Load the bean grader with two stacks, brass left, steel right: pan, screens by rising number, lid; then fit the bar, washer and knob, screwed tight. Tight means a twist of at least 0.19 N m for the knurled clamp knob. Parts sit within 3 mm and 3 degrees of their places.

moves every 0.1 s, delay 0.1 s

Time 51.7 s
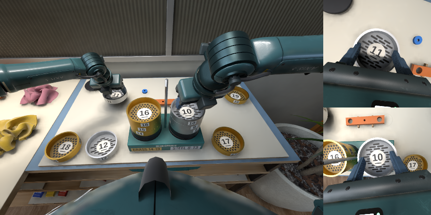C547 R527570328490590542597500523060e607521301 L452598375498590544600500505078e400536299 E498547

R538489492499495500500e538499465 L538464487500498500500
R545500491498495499500 L543467486500498500500
R545509491498495499500 L544469486500497500500e526480514
R541521492498494499500 L545472486500497500500
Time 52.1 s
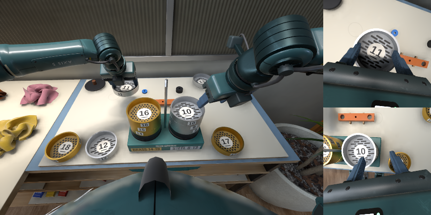C547 R544570324487591539595500531060e624524284 L470584369496590544600500509078e409528304 E498547

R536530493498494500500 L545473487500498500500
R530537493498494499500 L546473488500498500500
R524541493499495499500 L547474488500497500500
R519541493499495499500 L547476486500497500500
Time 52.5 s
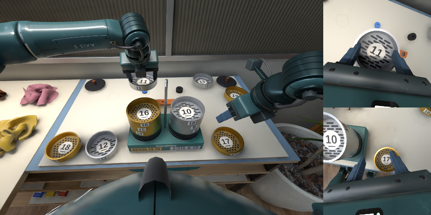C547 R558585321485592536592500539060e634533268 L491572363495590543599500513078e424522310 E498547

R516538493499496500500 L547477485500498500500
R512530494499497500500 L547480482500498500500
R508520496 L546483477500497500500
R504509498 L543487471500497500500
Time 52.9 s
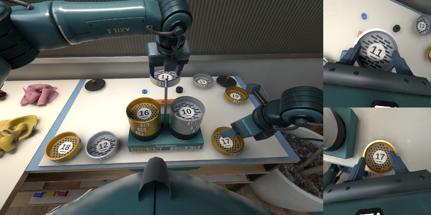C547 R564599318484593534590500543060e636536261 L511563355493590543599500517078e443516312 E498547

L539491465500498500500
L531498459500498500500
L523504453500498500500
R499500500 L512509452500498499500
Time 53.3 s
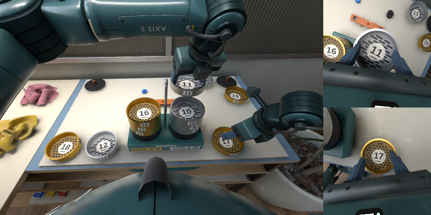C547 R564599318484593534590500543060e636537260 L525562337491590543598500520078e455514311 E498547

L503513454500498499500
L497513464
L495510476
L496505489
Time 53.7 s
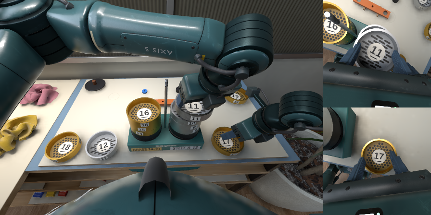C547 R564599318484593534590500543060e636537260 L526567322491590543598499522078e457515311 E498547

hold
L500500500
L501500500500499500500
hold
